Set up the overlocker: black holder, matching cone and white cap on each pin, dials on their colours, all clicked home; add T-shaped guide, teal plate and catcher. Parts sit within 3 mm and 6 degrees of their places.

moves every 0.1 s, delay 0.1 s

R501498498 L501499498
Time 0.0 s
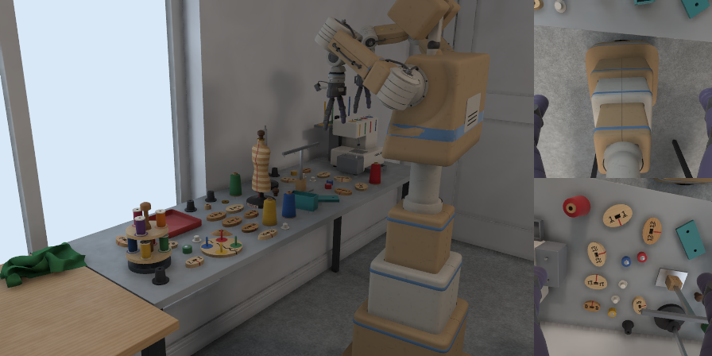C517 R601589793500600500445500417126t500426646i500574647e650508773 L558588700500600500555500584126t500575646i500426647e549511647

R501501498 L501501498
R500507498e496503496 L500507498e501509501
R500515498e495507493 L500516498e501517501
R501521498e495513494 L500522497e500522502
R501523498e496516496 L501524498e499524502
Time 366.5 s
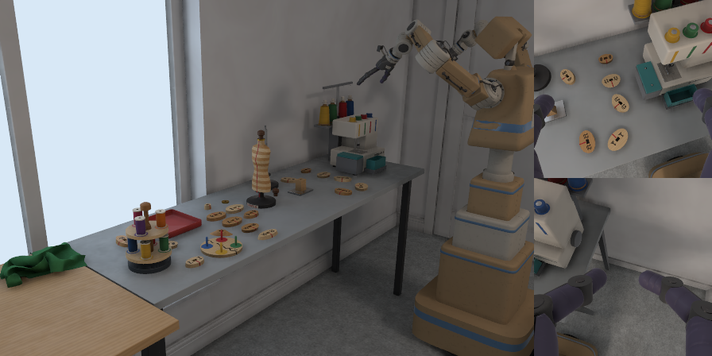C517 R716562924437571531544500590027t500478646i500522646e810529900 L610562801461570559583500556122t500569646i500431647e645530710

done
